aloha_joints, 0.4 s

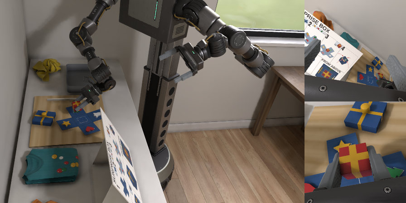R joints 50 -1 -104 73 -74 -89 8, 511 -66 86, 77 -27 -58, -32 -95 1, 40. L joints -24 66 54 139 -60 -3 -63, 436 413 505, 81 -40 -42, -29 -91 31, 110. Torso joints 912. Base. Camera 1304 975 1040, -68 -48 -56, -65 75 14
[-0.415, 1.156, 0.945, 2.433, -1.051, -0.050, -1.091, 1.00, 0.877, -0.022, -1.815, 1.269, -1.285, -1.547, 0.146, 0.36, 0.912, 0.000, 0.000, 0.000]

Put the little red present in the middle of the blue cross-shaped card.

[-0.414, 1.159, 0.947, 2.437, -1.052, -0.052, -1.085, 1.00, 0.901, -0.095, -1.970, 1.244, -1.134, -1.493, 0.100, 0.33, 0.911, 0.000, 0.000, 0.000]
